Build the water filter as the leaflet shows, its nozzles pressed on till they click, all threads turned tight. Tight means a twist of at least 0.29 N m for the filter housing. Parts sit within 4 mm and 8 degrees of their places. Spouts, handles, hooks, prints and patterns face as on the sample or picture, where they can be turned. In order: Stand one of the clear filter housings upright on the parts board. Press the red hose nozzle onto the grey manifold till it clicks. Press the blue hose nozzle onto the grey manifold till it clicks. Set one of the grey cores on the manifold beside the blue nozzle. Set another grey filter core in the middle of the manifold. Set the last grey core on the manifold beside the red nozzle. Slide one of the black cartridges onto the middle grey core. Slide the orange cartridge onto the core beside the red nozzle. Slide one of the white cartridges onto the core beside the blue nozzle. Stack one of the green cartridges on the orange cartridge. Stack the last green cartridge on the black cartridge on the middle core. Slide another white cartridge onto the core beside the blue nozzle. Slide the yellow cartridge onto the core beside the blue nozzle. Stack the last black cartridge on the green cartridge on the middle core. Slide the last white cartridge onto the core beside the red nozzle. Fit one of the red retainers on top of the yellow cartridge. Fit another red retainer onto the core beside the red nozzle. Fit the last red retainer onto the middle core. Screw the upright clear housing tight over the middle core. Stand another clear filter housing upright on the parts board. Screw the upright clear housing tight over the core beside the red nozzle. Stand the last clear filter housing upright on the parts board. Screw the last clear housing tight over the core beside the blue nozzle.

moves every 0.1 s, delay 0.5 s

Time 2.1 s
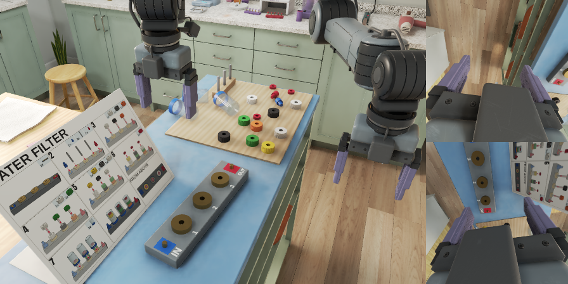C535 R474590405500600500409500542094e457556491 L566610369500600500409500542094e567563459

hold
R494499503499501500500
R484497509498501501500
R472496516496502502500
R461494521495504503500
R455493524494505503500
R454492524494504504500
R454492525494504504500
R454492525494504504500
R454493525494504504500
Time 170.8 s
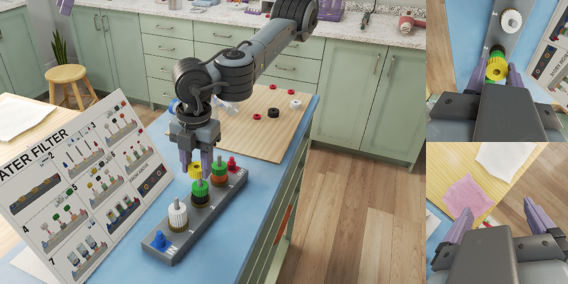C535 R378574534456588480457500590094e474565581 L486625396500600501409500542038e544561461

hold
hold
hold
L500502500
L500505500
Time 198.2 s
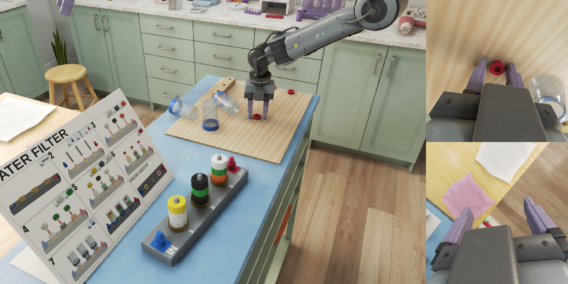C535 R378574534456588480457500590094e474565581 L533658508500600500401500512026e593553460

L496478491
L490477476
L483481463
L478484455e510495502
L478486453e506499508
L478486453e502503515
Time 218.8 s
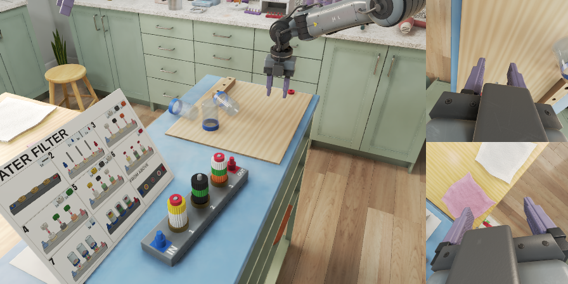C535 R378574534456588480457500591094e474565582 L552640519500600500404500527043e591551451

L519510534500496499500e505503533
L511513520500497499500e505500521
L504509508
L501503502
L500501500
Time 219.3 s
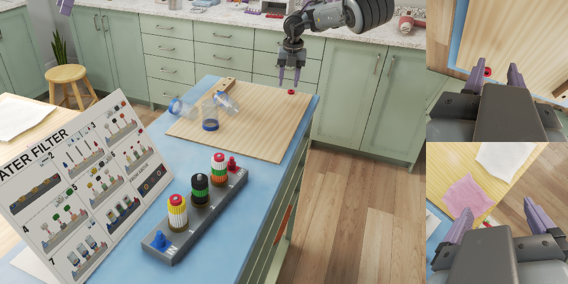C535 R378574534456588480457500590094e474565581 L565643543499600500401499517043e588557468

hold
hold
hold
L499511500
L499521500500499501500
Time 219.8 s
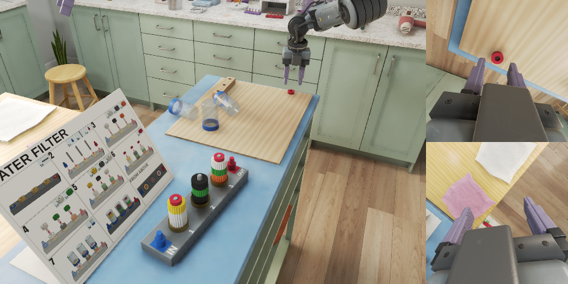C535 R378574534456588480457500590094e474565581 L570648553500600500401500512043e590558479

L500522501
L500517501501500500500
L500510500
hold
hold
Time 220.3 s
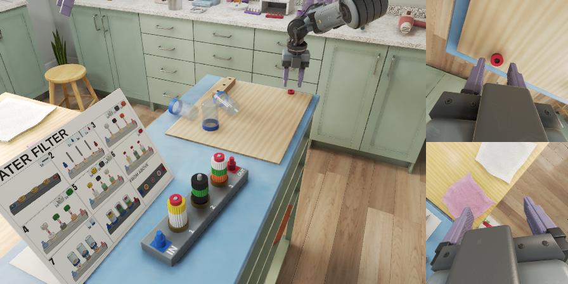C535 R378574534456588480457500590094e474565581 L570653553500600500401500511043e590558481

L500500500500500500474
hold
hold
hold
hold
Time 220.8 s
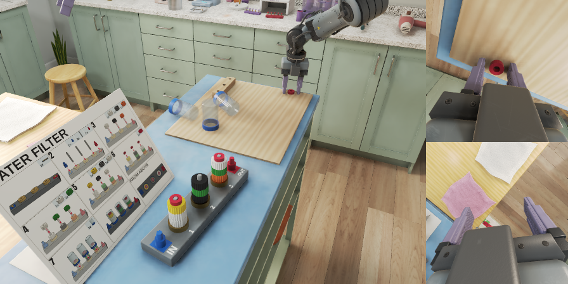C535 R378574534456588480457500590094e474565581 L570657553500600500401499511043e591558482

hold
hold
hold
L498489496500502500500e497502490
L494478490500504500500
L486479474500506500500
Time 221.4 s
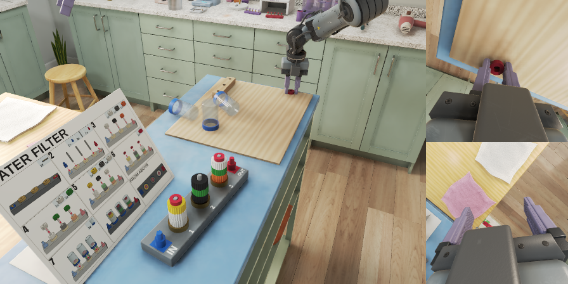C535 R378574534456588480457500590094e474565581 L570657553499600500401499511026e591558482

L479485460500507500500
L474488452500508500500e497492455
L474490451500508500500e497489456
L474491452500508500500
L474491452500508500500
L474490452500508500500
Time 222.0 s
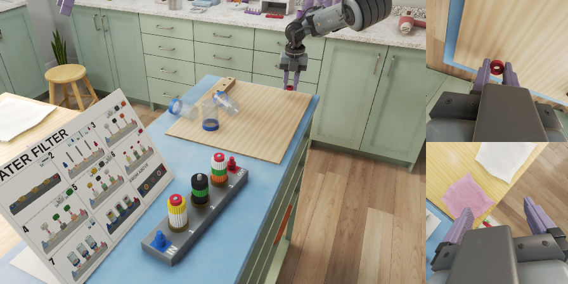C535 R378574534456588480457500590094e474565581 L565649543500600501402499520026e590557469

L474491452500508501500e512481474
L475491453500508501500e513481480
L474491453500508500500e514483488
L475491453500509500500e513487494
L474491452500509500500e509493498
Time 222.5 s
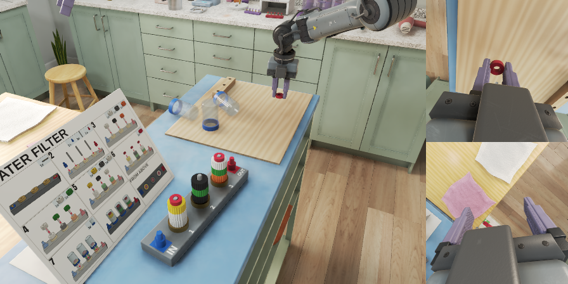C535 R378574534456588480457500590094e474565581 L550644516500600501406500534026e593548449

L475490452500508500500e503498500
L474490452500508499500e495503499
L475491451500509499500
L474491451500509499500
L475491452500508499500
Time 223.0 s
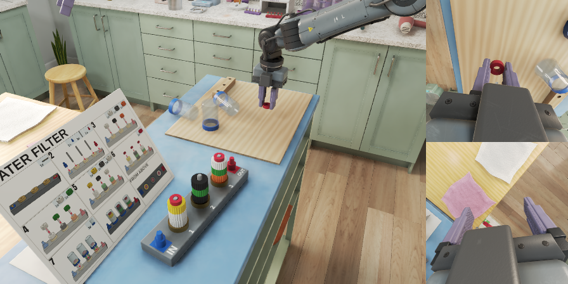C535 R378574534456588480457500590094e474565581 L536639490499600501413499549026e600541442

L475490453500508500500
L475490452499509500500
L475491452499509500500e474498480
L474491453500508500500
L474490452500508499500
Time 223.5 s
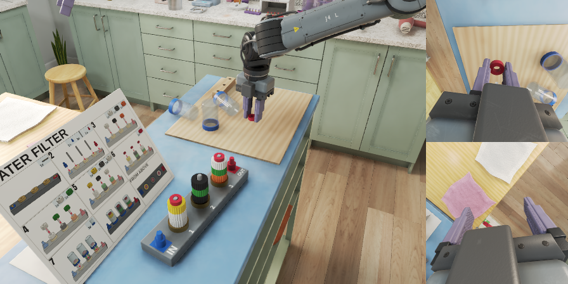C535 R378574534456588480457500590094e474565581 L522633463499600501421499562026e593543440

L474490453500508499500e471488476
L474490453500508500500e471480470
L475490450500508500500e472483475
L475491452500508500500e472485481
L474494454500508500500e470485483
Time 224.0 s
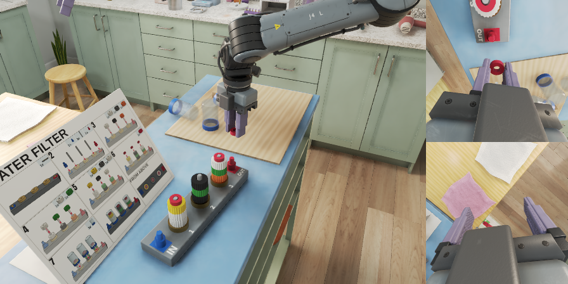C535 R378574534456588480457500590094e474565582 L509628439499600501431499573026e583542431

L475498455499508500500e470488488
L484509470499507500500
L493518486500504500500
L498516497500502500500
L499506499
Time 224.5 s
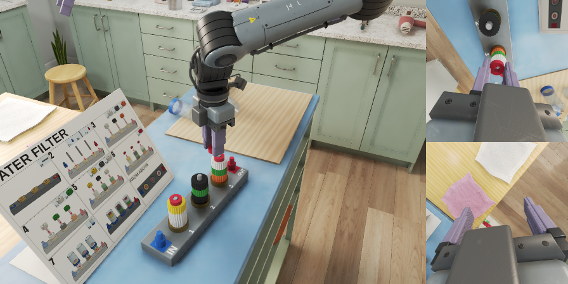C535 R378574534456588480457499591094e474565582 L494623410500600501444499583026e563533417

L500502500
hold
hold
hold
hold
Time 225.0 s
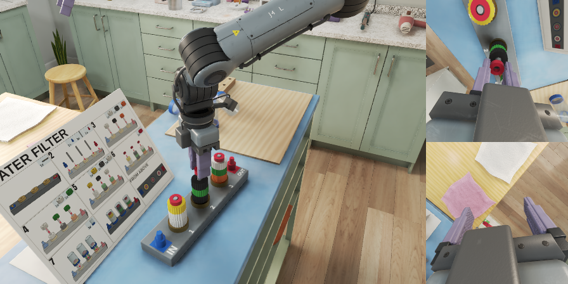C535 R378574534456588480457500590094e474565581 L489628402500600501451499587026e556533417

L499501501
L498503502499500500500
L499504502
L500505501
L500506500
L500506500
hold
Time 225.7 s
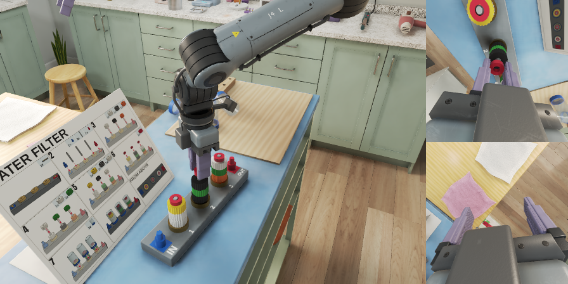C535 R378574534456588480457500590094e474565581 L488629402500600500451500587026e555533417

hold
L501506501
L502511501
L503514503
L504515504501500499500
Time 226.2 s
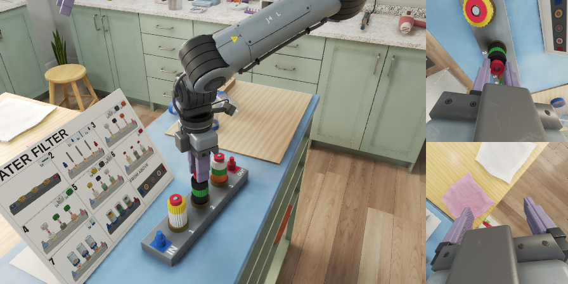C535 R378574534456588480457500590094e474565581 L488632402500600500451500587026e555534418

hold
hold
hold
L503507503500500500500
L501502502500500500517
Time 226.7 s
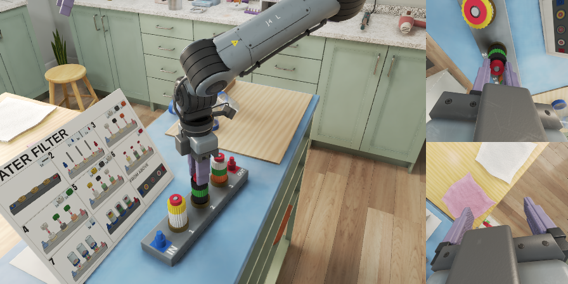C535 R378574534456588480457500590094e474564581 L488633402500600500451500587026e554534418

L500501501
L500500501500500500500
hold
hold
hold
L500500500
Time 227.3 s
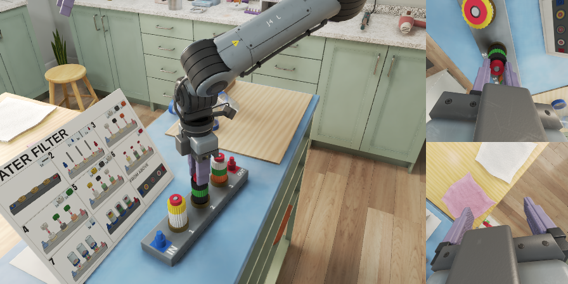C535 R378574534456588480457500591094e474565581 L488633402500600500451500587026e554535418

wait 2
L500490505500502500500
L501480513500505500500
L502484530500507500500
L503493547500509499500
L503498556500511499500
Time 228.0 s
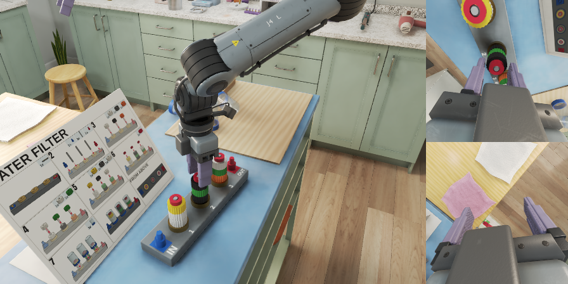C535 R378574534456588480457500590094e474565581 L488633402500600500451500587043e555534418

L503499555500511500500
L503500555500510500500
L503500556501510500529
L502500556501510500500e492507506
L503500555500510500500e483500500
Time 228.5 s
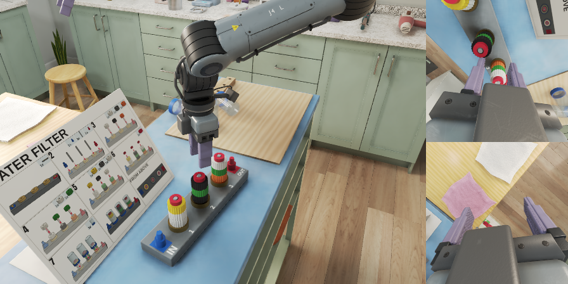C535 R378574534456588480457500590094e474565581 L489627418500600500462500592043e560536419

L502499555500510500500e478500500
L503499555500511499500e473501503
L504500557501511499500e466500504
L503500556501510500500e460498505
L503499555500510500500e455498509
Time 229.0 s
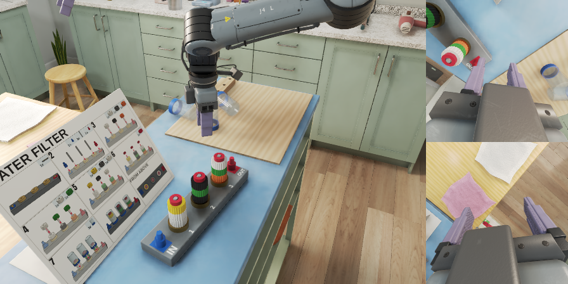C535 R378574534456588480457500590094e474565581 L491627446500600500479500598043e559540423

L503500552500510500500e454498515
L502506539500508500500e468502516
L502510524500505499500
L502508511
L500503503501501500500
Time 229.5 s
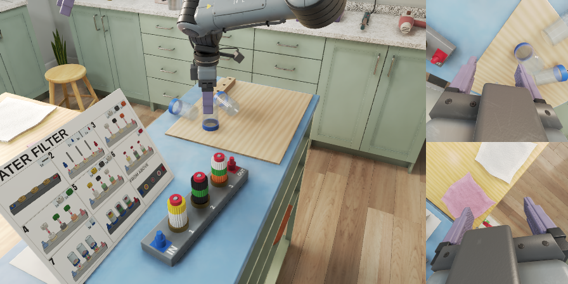C535 R378574534456588480457500591094e474565582 L492627479500600500501500600072e537540426

L500501500
hold
hold
hold
L500509499
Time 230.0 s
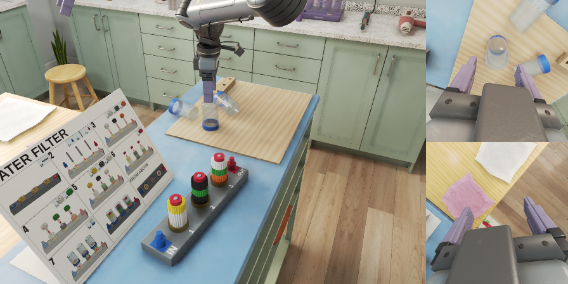C535 R378574534456588480457499590094e474565582 L493630495500600500511500599072e528541432

L500519499
L501527499
L500529500
L500525500e499504506
L500517500
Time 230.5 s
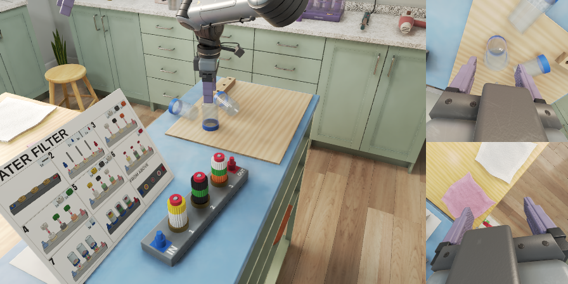C535 R378574534456588480457500590094e474565581 L493630495500600500512500599072e529542432

L499508499
hold
L500500500
L500500500499500500474
hold
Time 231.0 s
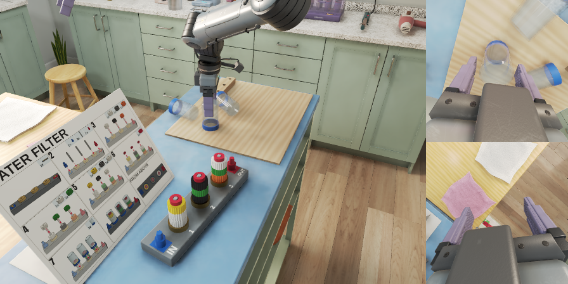C535 R378574534456588480457500590094e474565582 L493644494500600500512500599072e530544435

hold
hold
hold
hold
hold
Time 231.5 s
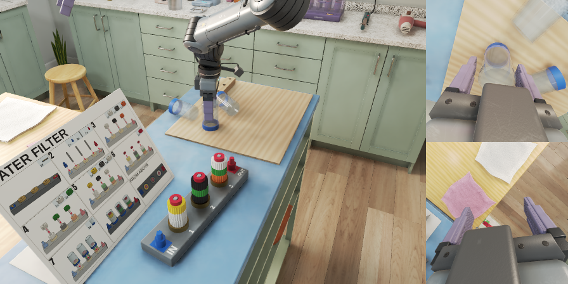C535 R378574534456588480457500590094e474565581 L493645494500600499512501599072e530544435

hold
L499489497500497500500
L499478490500493500500
L499476474500490500500
L498478459500488500500
L497479451500487500500e519479471
L497481450500486500500e518477472
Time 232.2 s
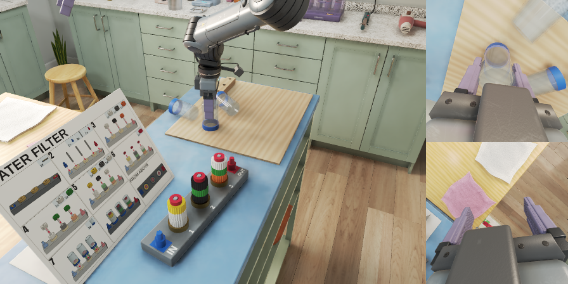C535 R378574534456588480457500590094e474565581 L493643494500600499510501600055e530544434

L497483450500486500500
L498483449500486500500
L497482449500486500500
L497482450500486500500
L497482449500487500500
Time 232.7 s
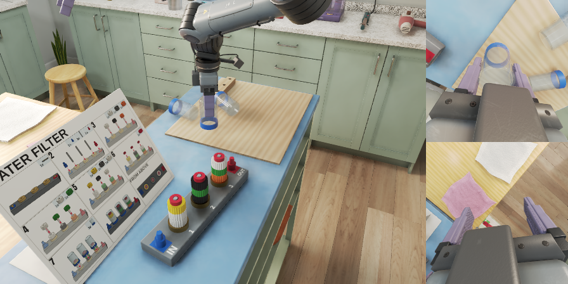C535 R378574534456588480457500590094e474565581 L492631473500600500487500599055e539535421

L498483449500487500500
L497483449500486500500
L497482450500486500500
L497482450500486500500e507481490
L497483450500486500500
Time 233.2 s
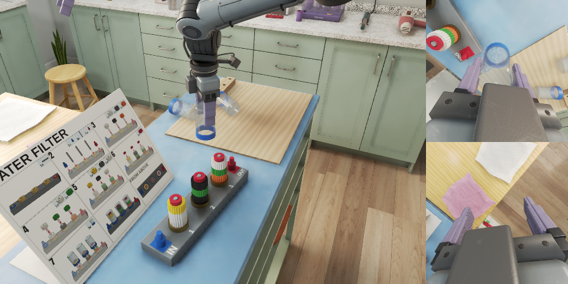C535 R378574534456588480457500590094e474565581 L491622448500600500464500593055e548526413

L497485449499487500500
L497490453499487500500
L498504468500490500500
L499516485500493500500
L501516496
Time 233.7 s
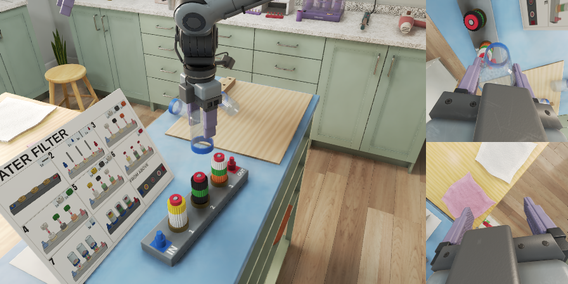C535 R378574534456588480457500590094e474565581 L489613420500600500440500580055e555516406

hold
L500501500
hold
hold
hold
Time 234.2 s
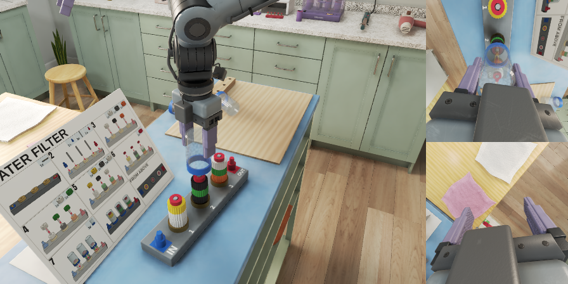C535 R378574534456588480457500590094e474565582 L489614402500600500426500568055e555514406

L499508500
L499517500
L500526501
L500531500
L500533500
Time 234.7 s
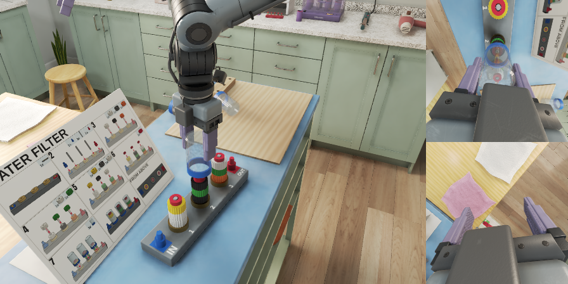C535 R378574534456588480457500590094e474565582 L489615402500600500426500568055e555515406

L500529500500500500500
L500520500
L499511500e494502502
L500505499
hold
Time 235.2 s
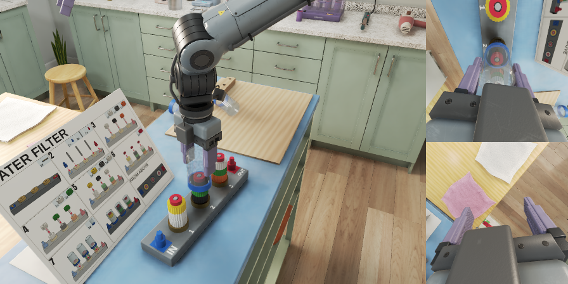C535 R378574534456588480457500590094e474565582 L488629402500600500426500568055e551521409

L500500500
hold
hold
L500501500
L500504500
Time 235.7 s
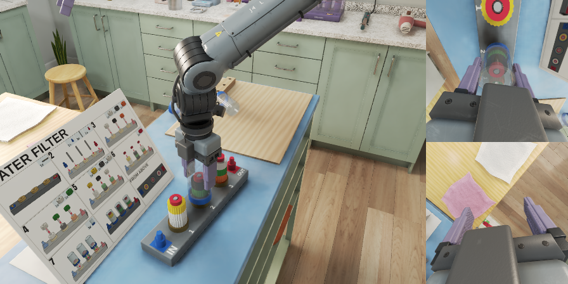C535 R378574534456588480457500590094e474565582 L488635402500600500426500568055e548523411

L500506501
L500506501
hold
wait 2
L500503500501522501500
L500504500501545501500
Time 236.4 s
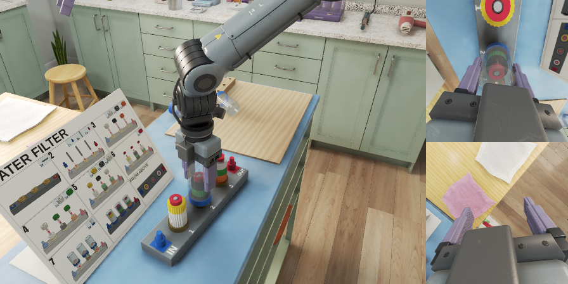C535 R378574534456588480457500590094e474565582 L488637402501600500426501568055e547524411

L500504500501554501500
L500504500501555501500e491489495
L500504500501555501500e490488495
L500503500501555500500e490489496
L500503500501555500500
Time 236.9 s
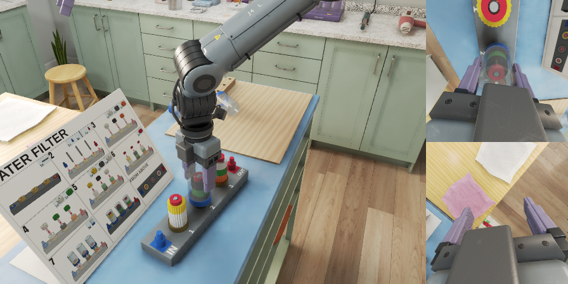C535 R378574534456588480457500590094e474565581 L488637402501600500436501577055e547524411

L500503500501555500500
L500503500501555500500e487489498
L500503500501555500500
L500503500501555500500
L500503500500555500500
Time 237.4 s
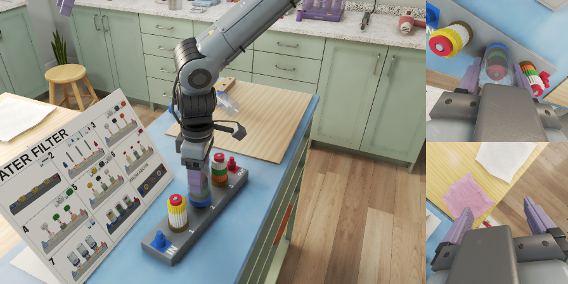C535 R378574534456588480457500590094e474565582 L488637402500600499541501591055e542516408

L500502500500555500500e494498500
L500502501500555499500e497501501
L500502501500555499500e498502502
L500502501500555500500e498502501
L500502501500555500500e498501501
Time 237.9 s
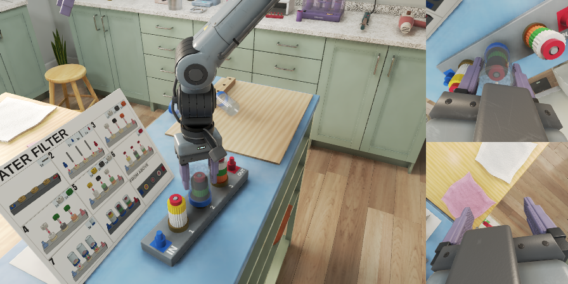C535 R378574534456588480457500590094e474565581 L488637402499600500598501522055e537511407

L500502501500555500500e498501501
L500501501499555500500e498500500
L500501501499555500500e499501500
L500501501499554500500e500500500
L500501501499554500500e500501501
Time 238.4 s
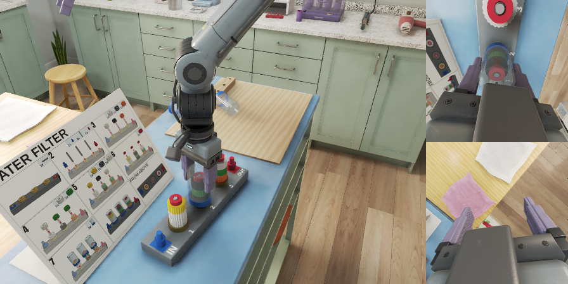C535 R378574534456588480457500590094e474565581 L488637402499600500561501421055e536510407

L500501501499555500500e500501501
L500501501500551501500
L500501501500531501500
L500501501500511501500
hold
